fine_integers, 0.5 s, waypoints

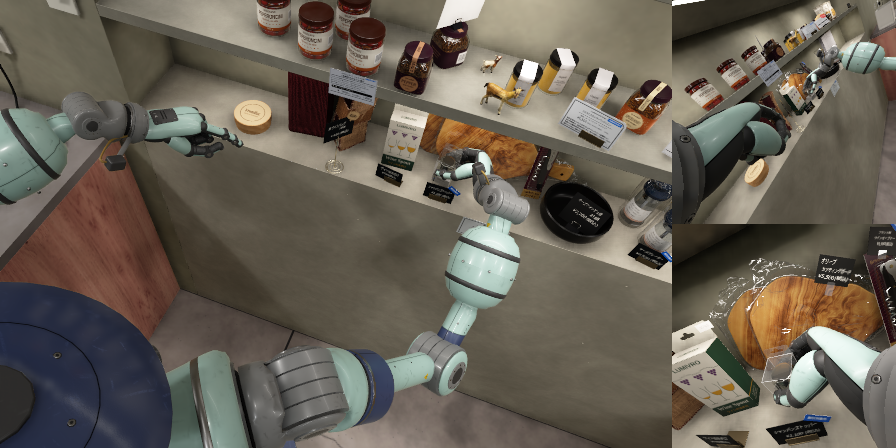R 472 -688 51, 69 43 -58, 52 -85 0, 36, tips 10 22 124, 22 71 125, 4 75 126, -12 78 122. L 532 -187 161, 4 -33 -94, -16 93 -34, 0, tips 33 -78 94, 29 -110 122, 5 -40 64, -10 -38 59. Camera -118 -163 863, 51 -24 -82, -33 -94 7
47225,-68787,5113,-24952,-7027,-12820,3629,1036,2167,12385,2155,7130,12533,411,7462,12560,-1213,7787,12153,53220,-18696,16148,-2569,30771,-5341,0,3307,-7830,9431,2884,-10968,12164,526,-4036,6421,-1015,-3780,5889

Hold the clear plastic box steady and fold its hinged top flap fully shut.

47202,-68890,4780,-24965,-7017,-12816,3982,1042,1950,12406,2151,7328,12550,409,7663,12586,-1214,7996,12168,53207,-18728,16189,-2630,30741,-5373,0,3359,-7915,9462,2828,-11015,12109,525,-4050,6438,-1008,-3697,5937
